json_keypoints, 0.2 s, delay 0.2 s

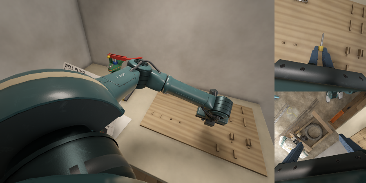R 357 -382 429, 0 0 -100, 0 100 0, 110. L 578 206 108, 45 23 -86, 46 -89 1, 14. Base. Head 54 40. Camera 79 69 618, 45 62 -64, 81 -58 0
{"right": {"points": [356.9, -382.0, 548.9, 356.9, -446.9, 428.8, 356.9, -316.9, 428.9]}, "left": {"points": [524.8, 178.2, 211.4, 586.2, 190.7, 107.7, 570.7, 220.4, 107.5]}, "base": [0.0, 0.0, 0.000], "head": [0.949, 0.700]}

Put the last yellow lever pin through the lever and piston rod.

{"right": {"points": [356.6, -382.3, 548.7, 356.6, -447.3, 428.7, 356.6, -317.3, 428.7]}, "left": {"points": [473.8, 284.9, 244.3, 531.8, 303.9, 140.5, 522.4, 321.5, 140.4]}, "head": [0.947, 0.700]}
